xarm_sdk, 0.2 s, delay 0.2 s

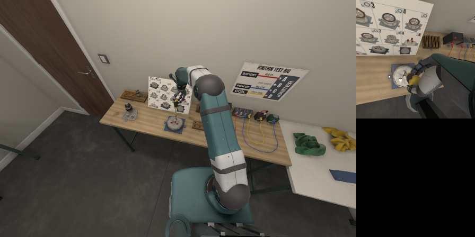R 646 201 275, -31 51 -80, 45 -67 -60, 33, tips 13 24 123, 25 69 125, 7 75 125. Base. Head 1 54. Camera 14 174 925, 59 1 -81, 2 -100 0
arm.set_servo_cartesian([645.6, 201.0, 275.1, -143.4, -1.4, 32.9])
arm.set_gripper_position(293)
arm.move_thumb(12.7, 24.0, 123.2)
arm.move_index(25.0, 69.2, 125.0)
arm.move_middle(7.2, 74.8, 125.4)
base.move(0.0, 0.0, 0.0)
head.move(1.0, 54.0)

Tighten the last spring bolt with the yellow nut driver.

arm.set_servo_cartesian([641.4, 200.5, 273.9, -142.8, 0.0, 12.8])
arm.set_gripper_position(160)
arm.move_thumb(25.7, 53.9, 113.2)
arm.move_index(21.9, 53.2, 120.1)
arm.move_middle(5.3, 51.8, 117.4)
base.move(-0.2, 0.0, 0.0)
head.move(0.8, 53.9)
